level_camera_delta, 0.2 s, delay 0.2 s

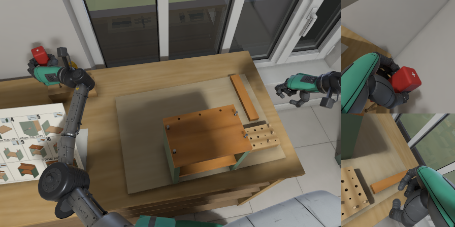R 416 692 456, 0 100 -1, -74 0 67, 10, tips 17 29 106, 18 65 108, 7 43 74, -10 41 66, -21 39 59. L -462 640 596, -45 25 86, 88 -1 47, 37, tips 15 -19 125, 21 -71 126, 4 -71 126, -13 -72 121, -28 -67 109. Base. Camera 880, 1 87 50, 100 -1 0

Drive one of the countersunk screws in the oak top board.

R500500500500500500501t500500500i500500500m500500500r500500499l500500500 L500468499500500500485t501483497i500508499m500505499r501501500l501500500 B500500500
